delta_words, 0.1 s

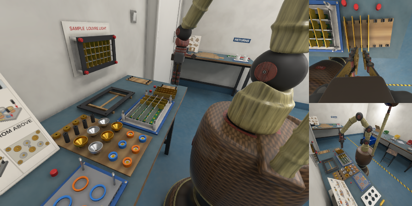R 156 309 820, -1 100 -1, 30 1 96, 13. Base. Camera 412, 4 50 86, 100 -7 0

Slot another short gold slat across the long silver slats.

R right 14 down 22 away 29 tipaway 1 B500500500
